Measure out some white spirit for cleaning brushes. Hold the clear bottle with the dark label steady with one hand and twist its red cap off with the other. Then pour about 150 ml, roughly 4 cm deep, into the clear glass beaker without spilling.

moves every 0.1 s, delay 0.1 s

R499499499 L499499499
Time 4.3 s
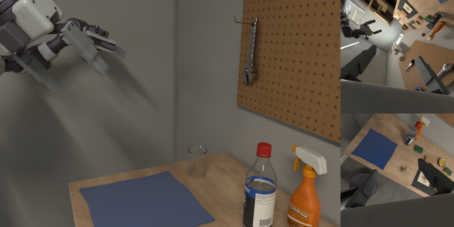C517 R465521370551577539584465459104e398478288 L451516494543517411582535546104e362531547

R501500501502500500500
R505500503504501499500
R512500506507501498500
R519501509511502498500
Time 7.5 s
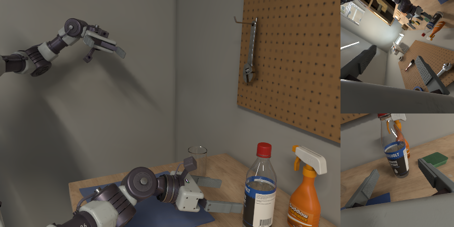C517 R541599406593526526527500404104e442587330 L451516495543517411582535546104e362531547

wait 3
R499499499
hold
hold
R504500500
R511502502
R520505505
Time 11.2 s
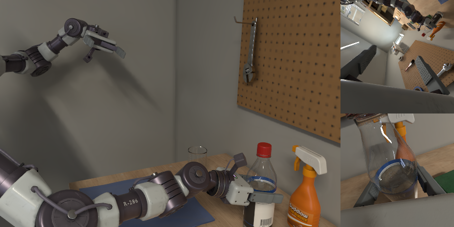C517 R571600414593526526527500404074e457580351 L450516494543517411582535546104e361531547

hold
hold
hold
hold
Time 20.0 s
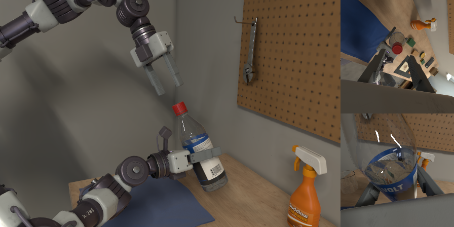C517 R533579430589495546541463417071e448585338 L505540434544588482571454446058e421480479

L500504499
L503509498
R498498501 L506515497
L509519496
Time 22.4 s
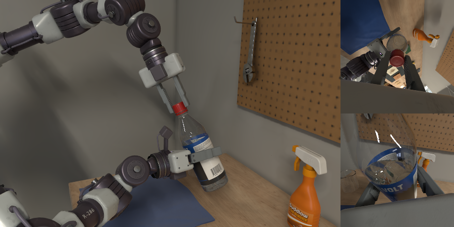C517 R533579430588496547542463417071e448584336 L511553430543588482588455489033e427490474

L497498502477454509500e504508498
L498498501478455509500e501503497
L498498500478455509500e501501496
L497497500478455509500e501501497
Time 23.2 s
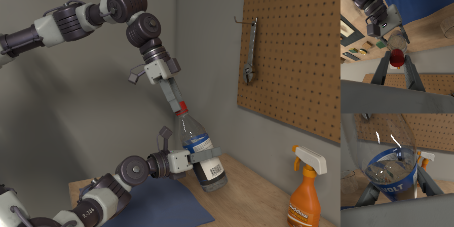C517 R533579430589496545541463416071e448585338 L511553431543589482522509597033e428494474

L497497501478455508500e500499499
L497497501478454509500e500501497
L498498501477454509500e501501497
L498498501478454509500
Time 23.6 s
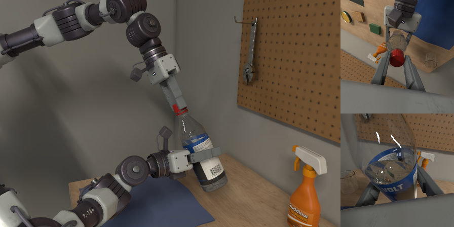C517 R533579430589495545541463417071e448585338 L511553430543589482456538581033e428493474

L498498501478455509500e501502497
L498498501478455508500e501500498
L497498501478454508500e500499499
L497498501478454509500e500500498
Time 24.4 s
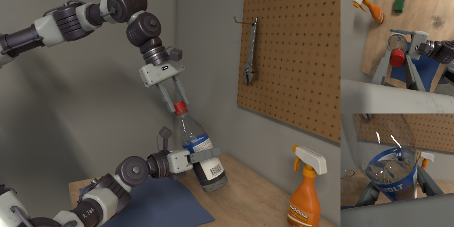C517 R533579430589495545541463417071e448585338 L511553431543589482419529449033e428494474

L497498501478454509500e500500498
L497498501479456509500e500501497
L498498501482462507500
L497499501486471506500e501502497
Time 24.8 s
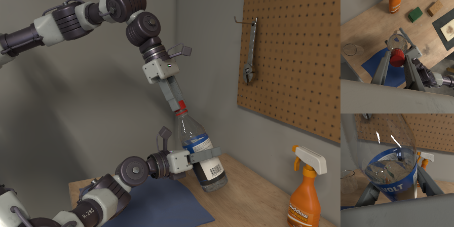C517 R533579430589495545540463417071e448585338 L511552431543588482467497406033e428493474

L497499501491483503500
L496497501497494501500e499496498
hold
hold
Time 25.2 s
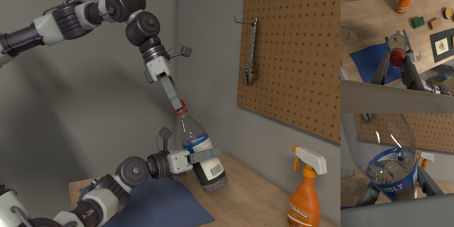C517 R533579430589494546541463417071e448585338 L511552431544588482488487402033e428492475

hold
L498499500
L497498501
L494492502
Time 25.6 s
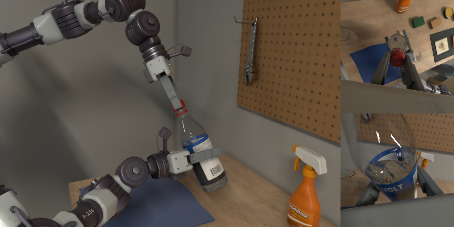C517 R533579430589494546541463417071e448585338 L511552431543588482487487402033e428492475

L490485505
L483480511
R498498501 L476481518501500501500e487482519
R499500504499501501500 L468492528502500502500e484485531
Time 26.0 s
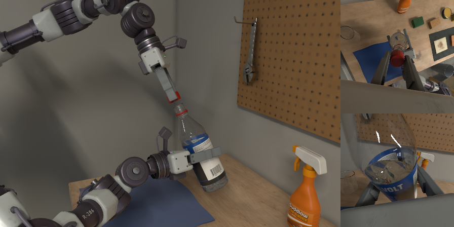C517 R533579429589494546541463417071e448585338 L507546434544588483487487402033e426489478

R501503508497502502500 L461504536502500503500e481491541
R503506512496503502500 L457518537502500504500e482499543
R504508514495504503500 L457529532503500504500e486507537
R506510515494505504500e511496523 L459539522503500504500e492516531
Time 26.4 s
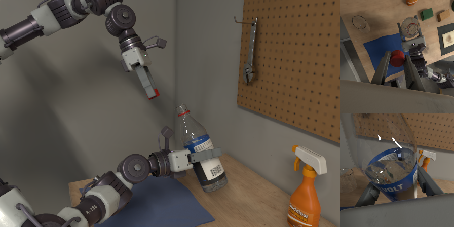C517 R535582433590499543539460417071e449586342 L491549448540590486488490401033e417484495

R507512517493505505500e516491525 L462545513503501504500e497521523
R508513520493505505500e518488530 L465547508503501504500
R509516522492506506500e518486533 L466548507503500504500
R509516523491506507500e518483535 L466549507503500504500
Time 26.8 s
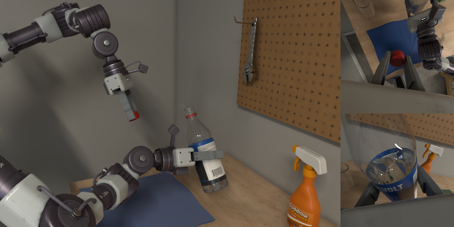C517 R538588441593510535536455418071e454584352 L476569453536593490488494401033e414491507

R508516523491506507500e516482535 L466549507503500503500
R507515523491506507500e513482535 L467548506503500503500
R507515522491505507500e510484534 L466548506503500504500
R505512517490504505500e508485529 L468549506503500504500
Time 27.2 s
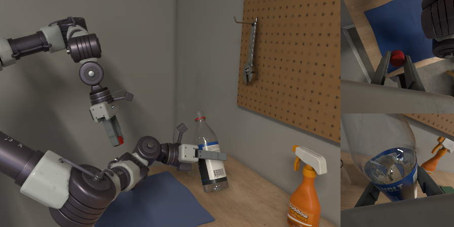C517 R543596451594523525533448422071e461576367 L462590456531595494488498401033e416502511

R503510511490503503500e506487523 L471550505503500503500
R502507507490502502500e505488519 L477551503503500503500
R501505505489501501500e504489516 L485549502503500503500
R500503502489501499500e504489513 L491542501
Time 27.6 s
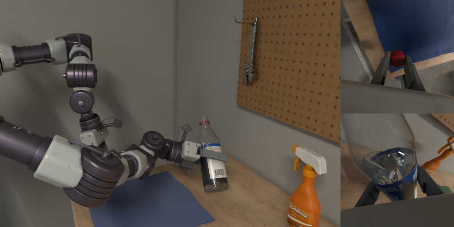C517 R545601456594530517532438429071e463570377 L451612458526597498488501401033e418516511

R498503500489500498500e504489510 L496532500501501501500
R498502498489500498500 L498522501
R499501497490500498500e503490508 L498515500e498520501
R498503498490500498500 L498512499e498517500
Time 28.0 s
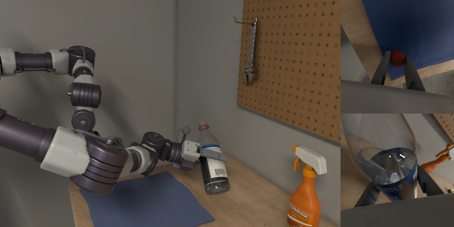C517 R545603456595530511530426440071e465566381 L450625458524597499487502401033e420527510

R498502498490500498500e503491510 L498510499500499500514e500513500
R498503498489500498500 L499506500
R500501498490500498500
R498503499491500499500
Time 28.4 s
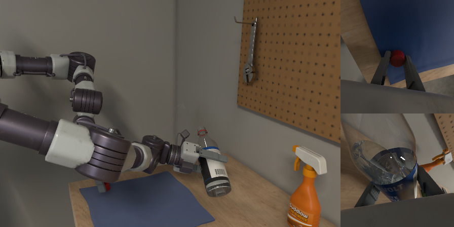C517 R546605455596528507528417451071e467561384 L450629458524597500488502401033e419533510

R498501499492500499500
R498501499493500498500
R498501499493500498500 L499498499
R498501499494500499500 L498493499
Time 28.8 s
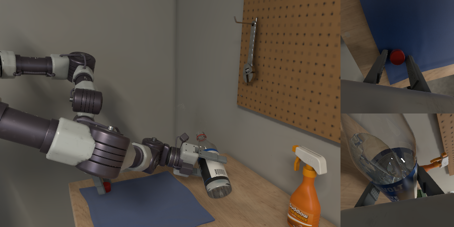C517 R546607455596526504525411461071e466561387 L450629458524597500488502401047e419533510

R498501499496500500500 L497486499
R498500499498500500500 L496476500
L496468501501500498500
L499462506502500494500
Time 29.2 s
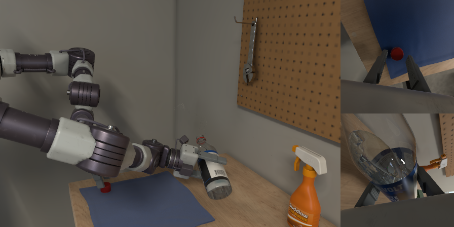C517 R546608455597526503525410466071e466561388 L449622459524597500488502401047e419529511

L504458514503499490540e492463509
L507462526503499488540e485466516
L508470534503499488540
L508476536502499489540
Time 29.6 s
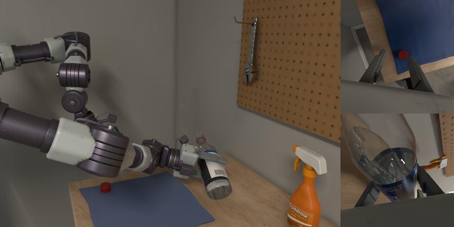C517 R546608455597526503525410465071e466561388 L452606466538592504490508401059e416515514

L507482533502499491540
L505487525502499493500
L503491515502499495500
L501495506
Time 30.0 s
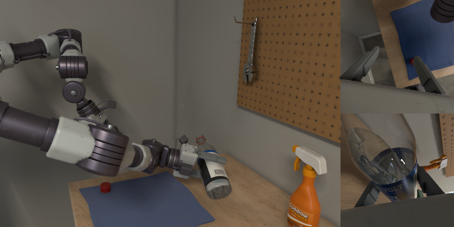C517 R545608456597526503525410466071e466561388 L454599480549587507493512401095e405512525

hold
hold
hold
hold
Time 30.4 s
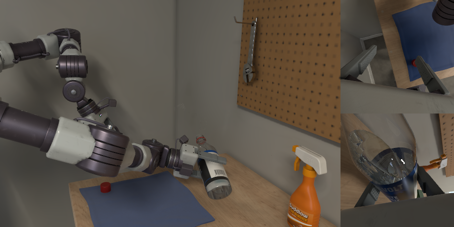C517 R545608455597526503525410465071e466561388 L455598480550586507493513401103e404511527

hold
R499497498 L499499498
R499497497 L500500496
hold
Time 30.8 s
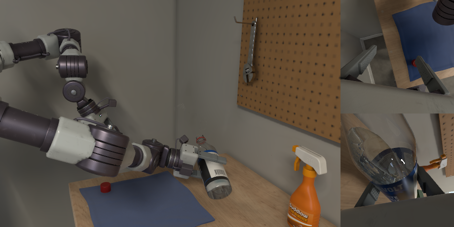C517 R546608455597526503525410466071e466561388 L455598480550586507493513401103e404511526

L500499498
hold
hold
R499500497495500499500
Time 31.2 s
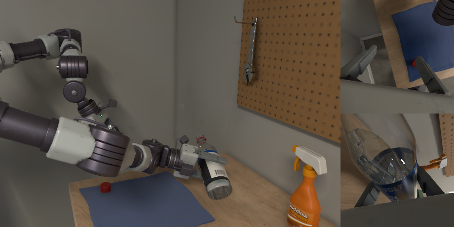C517 R546608455597526503525410466071e466561388 L456599480550586508493513401103e404512526

R499502495491500498500
R499500495490500497500e499496510
R499497496490500498500e501493509
R499493496490500498500
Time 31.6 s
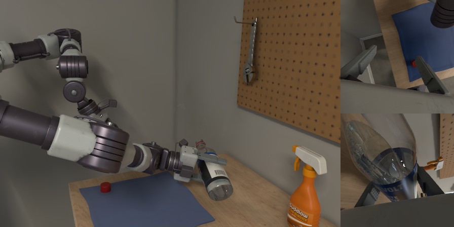C517 R546609454597523500522405477071e466560389 L456599480550586508493513401103e404512526

R499491497492500499500
R499491498494500499500
R499492498
R498495499498500499500
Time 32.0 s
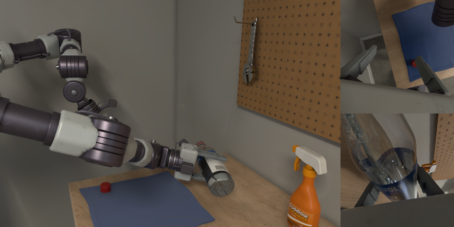C517 R546606453598521498521403487071e467557390 L456598480550586507493513401103e404512526

R499495498497500499500
R499495499497500499500
R499494499498500500500e500496506
R498495499498500500500
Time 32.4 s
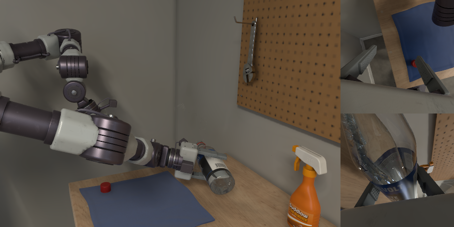C517 R546605453598520497520402490071e467557391 L456599480550586507493513401103e404512526

R498494499497500499500
R498495499
R499494499498500500500
R499494498497500500500
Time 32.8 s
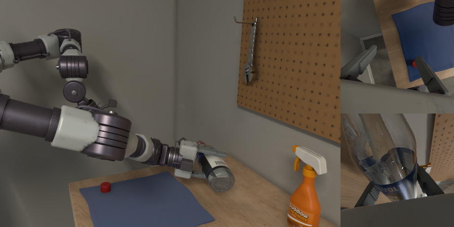C517 R546603453598519496519402494071e467555391 L455599480550586507493513401103e404512526

R499494498497500499500
R498495499498500499500
R498495499498501499500
R499494499498501499500
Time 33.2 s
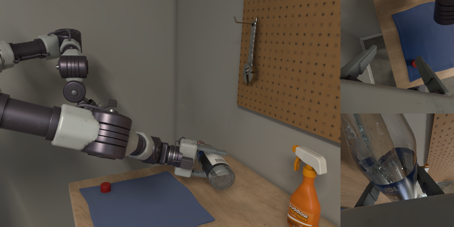C517 R546602453598518496518402497071e468554391 L456599480550586507493513401103e404512526

R499495499498500500500
hold
R499497498499500500500
hold
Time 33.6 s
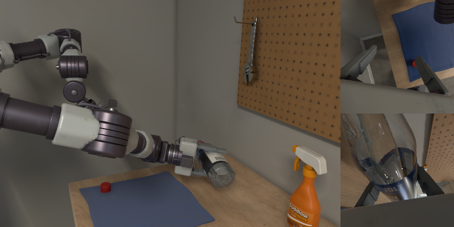C517 R546601453598518495518402500071e468553392 L456599480550586507493513401103e404512526

hold
hold
hold
R498498499
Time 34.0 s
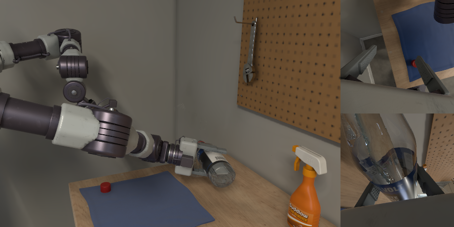C517 R546601452598518494518402500071e468553392 L456599480550586507493513401103e404512526

hold
hold
hold
hold
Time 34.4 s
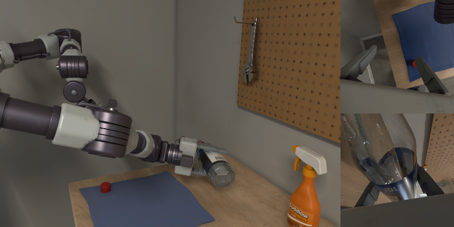C517 R546601453598518495518402500071e468553392 L455599480550586507493513401103e404512526

hold
hold
hold
hold
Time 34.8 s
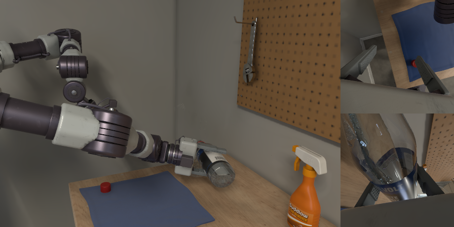C517 R546601453598518495518402500071e468553392 L456599480550586507493513401103e404512526

hold
hold
hold
hold
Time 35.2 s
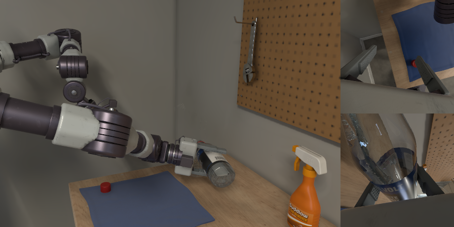C517 R546601453598518495518402500071e468553392 L455599480550586507493513401103e404512526

hold
hold
hold
hold
